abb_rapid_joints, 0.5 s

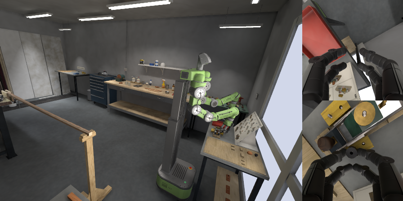R joints -40 2 48 55 117 155 98, 395 84 49, -16 -8 -98, 53 83 -15, 17, tips 18 -18 148, 18 16 145, -18 7 143, -18 -7 143. L joints 38 -1 66 51 113 156 -47, 441 476 135, 0 0 -100, 54 84 -1, 26, tips 18 21 146, 18 -21 147, -18 -21 147, -18 21 147. Torso joints 796. Base. Camera 278 -1433 766, -44 84 -32, 87 49 8
T_ROB_R: MoveAbsJ [-40.3,2.2,48.4,55.1,116.8,154.9,98.1], vmax, fine, tool0;
T_ROB_R: g_MoveTo 17.3;
T_ROB_R: Set_thumb [17.8,-17.6,147.7];
T_ROB_R: Set_index [18.4,15.7,145.5];
T_ROB_R: Set_middle [-18.4,7.3,143.5];
T_ROB_R: Set_ring [-18.4,-7.4,143.5];
T_ROB_L: MoveAbsJ [37.6,-1.4,66.0,51.0,113.2,155.9,-47.5], vmax, fine, tool0;
T_ROB_L: g_MoveTo 25.6;
T_ROB_L: Set_thumb [18.4,21.0,146.3];
T_ROB_L: Set_index [18.4,-20.6,146.7];
T_ROB_L: Set_middle [-18.4,-20.6,146.7];
T_ROB_L: Set_ring [-18.4,20.6,146.7];
Set_torso [796.1];
Set_base [0.0,0.0,0.0];

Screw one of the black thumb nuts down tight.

T_ROB_R: MoveAbsJ [-40.1,3.8,53.5,44.2,108.4,165.4,142.7], vmax, fine, tool0;
T_ROB_R: g_MoveTo 2.5;
T_ROB_R: Set_thumb [18.4,-7.8,143.6];
T_ROB_R: Set_index [17.4,8.4,144.0];
T_ROB_R: Set_middle [-18.4,7.3,142.5];
T_ROB_R: Set_ring [-18.4,-5.9,143.3];
T_ROB_L: MoveAbsJ [37.7,-1.4,66.1,51.0,113.2,155.9,-47.5], vmax, fine, tool0;
T_ROB_L: g_MoveTo 25.5;
T_ROB_L: Set_thumb [18.4,21.1,146.3];
T_ROB_L: Set_index [18.4,-21.0,146.8];
T_ROB_L: Set_middle [-18.4,-21.0,146.8];
T_ROB_L: Set_ring [-18.4,20.9,146.8];
Set_base [-0.1,0.0,0.0];
